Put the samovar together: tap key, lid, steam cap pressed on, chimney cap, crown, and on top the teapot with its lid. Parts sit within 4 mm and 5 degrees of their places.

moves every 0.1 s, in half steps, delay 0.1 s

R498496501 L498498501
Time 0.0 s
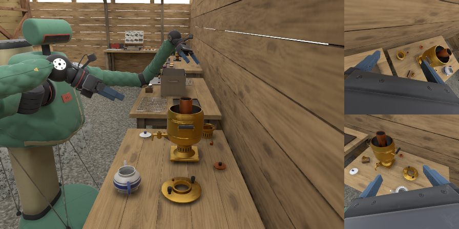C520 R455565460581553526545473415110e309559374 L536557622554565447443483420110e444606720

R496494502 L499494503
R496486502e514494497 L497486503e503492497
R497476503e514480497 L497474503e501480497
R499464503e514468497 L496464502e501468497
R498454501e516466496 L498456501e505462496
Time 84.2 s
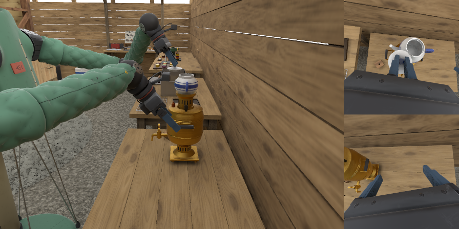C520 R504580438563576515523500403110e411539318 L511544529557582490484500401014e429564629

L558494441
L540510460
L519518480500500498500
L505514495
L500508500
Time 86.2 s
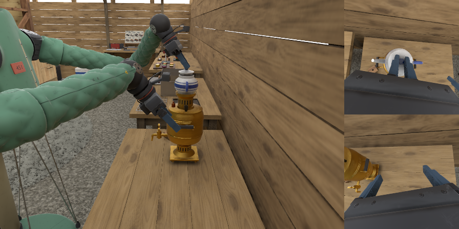C520 R504580438563576515523500403110e411540319 L520548520557582490483500401014e435565620

hold
hold
L496496503
hold
L496496503500500500518
hold
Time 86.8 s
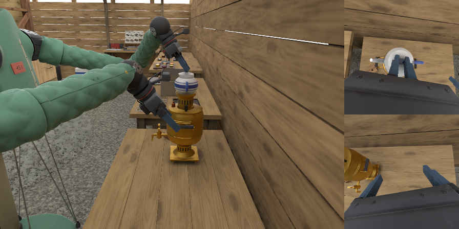C520 R504580438563576515523500403110e411540319 L520550520557582490483500401014e434566621

hold
hold
hold
hold
L492480503
L483462505
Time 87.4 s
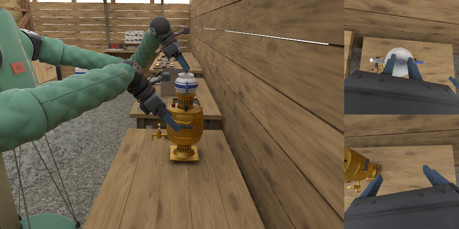C520 R504580438563576515523500403110e411540319 L520550520557582490483500401032e434565621

L459454507
L431460512500500500540e492480522
L411474516500500500540e481480540
L402490518500500500540e471466556
L395502517500500502540e467474557
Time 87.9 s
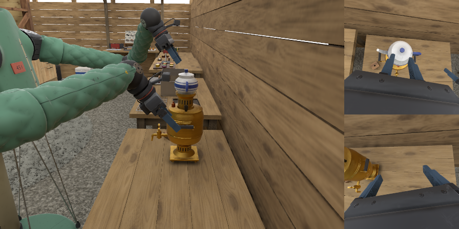C520 R504580438563576515523500403110e411539319 L508541522557582490483500401047e432560626

L400504518500500502540e467472553
L407510515500500502523e468470548
L419506512e473480539
L437506509e480498524
L457504508
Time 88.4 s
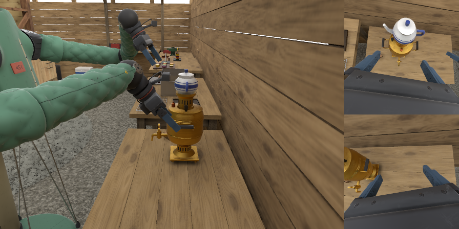C520 R504580438563576515523500403110e411539318 L484543526557582491484501401110e424552640

L477500506
hold
hold
hold
hold
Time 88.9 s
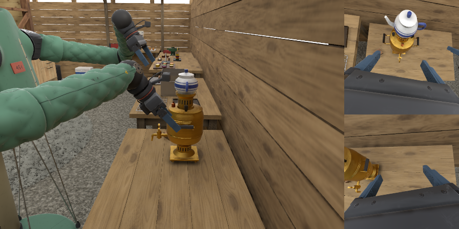C520 R504580438563576515523500403110e411539319 L478544527556582491483500401110e422552642

hold
hold
hold
hold
hold
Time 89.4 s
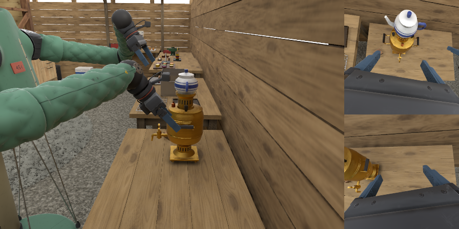C520 R504580438563576515523500403110e411539319 L478543527556582491483500401110e422552642

done
